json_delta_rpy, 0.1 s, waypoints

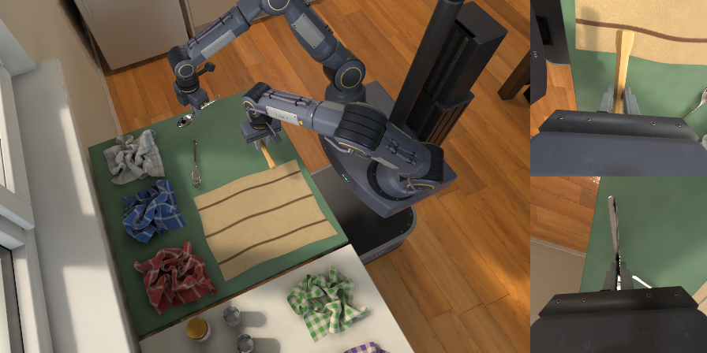R 537 -333 870, 0 1 -100, -38 93 1, 6. L 399 -118 865, 0 -1 -100, 100 -3 0, 17. Base. Camera 651 490 1867, -19 -44 -88, -90 44 -3

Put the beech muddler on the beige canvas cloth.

{"right": {"position": {"x": -14.6, "y": 18.9, "z": 6.3}, "rotation": {"roll": 0.0, "pitch": 0.1, "yaw": 12.9}, "grip": 0.00}, "left": {"position": {"x": 15.9, "y": 58.1, "z": 4.3}, "rotation": {"roll": 0.7, "pitch": -0.1, "yaw": -0.5}, "grip": 0.00}, "base": {"forward": 0.3, "left": 0.0, "turn_left": 0.0}}
